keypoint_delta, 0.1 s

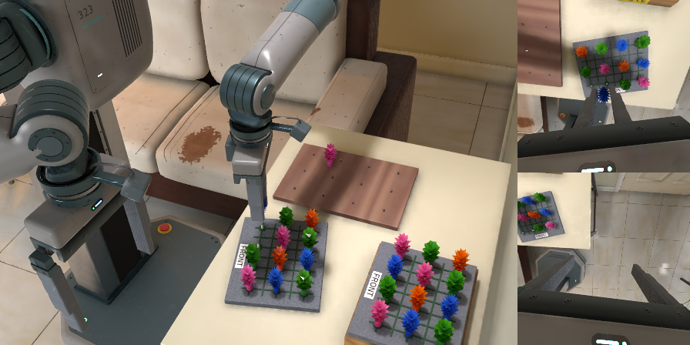R -234 596 473, 0 100 0, -49 0 -87, 128. L -51 752 752, 0 100 1, -16 1 -99, 26. Base. Camera 867, -5 66 75, 100 7 0

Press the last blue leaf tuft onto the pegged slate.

R500500500 L492508494503500525495500474 B500500500
